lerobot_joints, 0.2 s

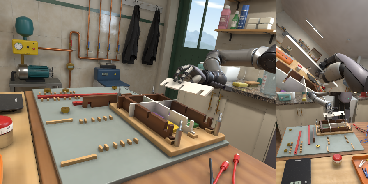R joints 147 96 9 135 -37 54 -61, 499 -262 147, 85 1 -52, 51 -18 84, 8, tips 12 31 104, 18 46 105, 4 58 106, -10 49 103. Torso joints 756. Base. Camera 978 177 261, -55 -80 -25, -83 54 12
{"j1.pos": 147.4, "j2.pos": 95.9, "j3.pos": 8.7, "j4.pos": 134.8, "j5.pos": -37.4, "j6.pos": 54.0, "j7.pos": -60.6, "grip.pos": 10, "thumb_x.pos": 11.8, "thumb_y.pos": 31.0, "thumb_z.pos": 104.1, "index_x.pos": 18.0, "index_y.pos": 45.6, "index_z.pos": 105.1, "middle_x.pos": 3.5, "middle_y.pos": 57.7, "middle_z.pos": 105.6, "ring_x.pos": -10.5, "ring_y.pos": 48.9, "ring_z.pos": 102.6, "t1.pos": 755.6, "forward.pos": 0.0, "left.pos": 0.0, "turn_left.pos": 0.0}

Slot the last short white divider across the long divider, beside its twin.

{"j1.pos": 149.4, "j2.pos": 81.4, "j3.pos": 9.4, "j4.pos": 136.5, "j5.pos": -16.7, "j6.pos": 62.6, "j7.pos": -56.6, "grip.pos": 0, "thumb_x.pos": 12.0, "thumb_y.pos": 35.5, "thumb_z.pos": 103.0, "index_x.pos": 17.7, "index_y.pos": 42.3, "index_z.pos": 104.0, "middle_x.pos": 3.6, "middle_y.pos": 57.7, "middle_z.pos": 105.6, "ring_x.pos": -10.4, "ring_y.pos": 47.8, "ring_z.pos": 102.3, "t1.pos": 755.7, "forward.pos": 0.2, "left.pos": -0.1, "turn_left.pos": 0.0}
